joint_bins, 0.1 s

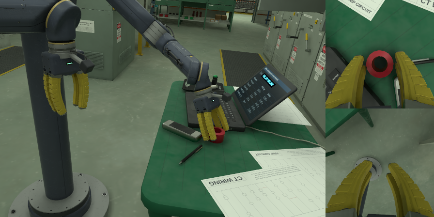R joints 64 59 -78 125 103 -106 115, 464 -309 911, 7 -2 -100, -28 -96 0, 38. L joints 52 12 -64 57 52 -66 51, 787 80 741, 49 -10 -87, -21 -98 0, 74. Camera 969 -779 1245, -39 81 -44, 88 46 7

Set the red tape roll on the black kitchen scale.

128 128 128 128 128 128 128 86 128 128 128 128 128 128 128 169
